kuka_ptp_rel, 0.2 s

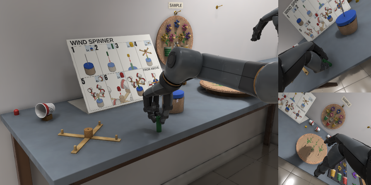R joints 13 17 -14 143 8 -115 26, 455 -193 256, 0 0 -100, 100 0 0, 96, tips 17 -13 122, 29 106 124, 6 107 125, -18 107 121. L joints -18 53 -4 118 35 -52 24, 472 401 46, 0 -1 -100, -100 0 0, 8, tips 17 -34 123, 25 -59 124, 6 -59 124, -13 -40 63. Torso joints 669. Base. Camera -100 936 360, 75 -60 -28, -62 -78 -1

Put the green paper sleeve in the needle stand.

L: PTP_REL {A1 -0.01, A2 0.07, A3 0.07, A4 0.09, A5 0.08, A6 -0.08, A7 0.03}
L: GRIP(0.0)
L: SET_ring({ring_x 0.0, ring_y 0.0, ring_z -1.7})
